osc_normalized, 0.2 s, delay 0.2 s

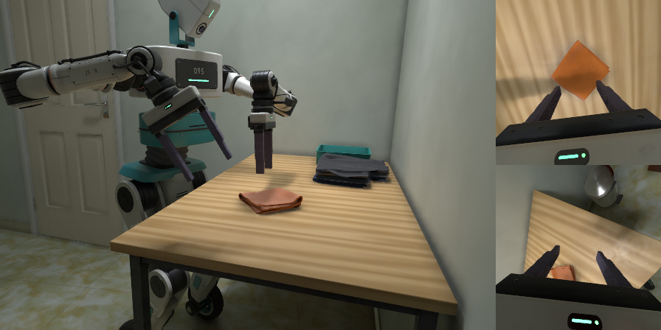R 495 -326 956, 44 28 -85, -71 -47 -52, 92. L 453 -29 892, 8 -3 -100, 32 -95 6, 89. Base. Camera 997 -857 1120, -58 79 -22, 80 59 2

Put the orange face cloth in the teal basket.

[0.000, -0.028, 0.010, 0.005, -0.007, 0.000, -0.51, 0.010, -0.013, -0.036, 0.001, 0.027, 0.223, -0.39, 0.000, 0.000, 0.000]
